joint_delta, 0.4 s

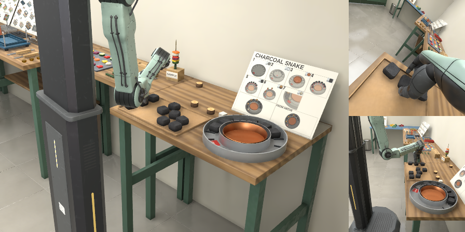R joints -33 6 98 32 -86 -60, 401 346 45, 0 0 -100, -10 99 0, 33, tips 19 20 149, 19 92 150, 8 53 89, -13 49 79. Torso joints 765. Base. Camera -647 -1196 836, 57 70 -43, 78 -63 3

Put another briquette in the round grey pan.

R501497481502520490501t500500500i500500500m500500500r500500500 B500500500
